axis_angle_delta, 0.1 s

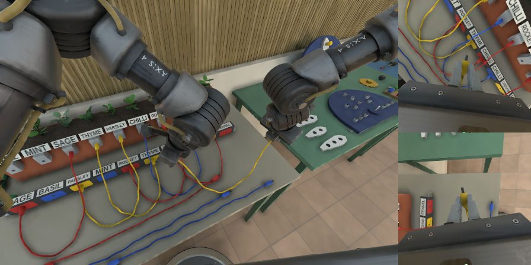R 483 -319 201, 35 -34 -87, -82 -57 -10, 13. L 440 69 202, 31 38 -87, 89 -44 12, 14. Base. Camera 129 -8 648, 66 -6 -75, -10 -100 0

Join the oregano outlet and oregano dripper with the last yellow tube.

right position: 2.3 1.1 1.2; rotation: 0.13 -0.16 0.98 10.2; gripper: 0.0
left position: 1.0 -4.0 1.3; rotation: -0.15 -0.24 -0.96 7.8; gripper: 0.0
base: 0.0 0.0 0.0
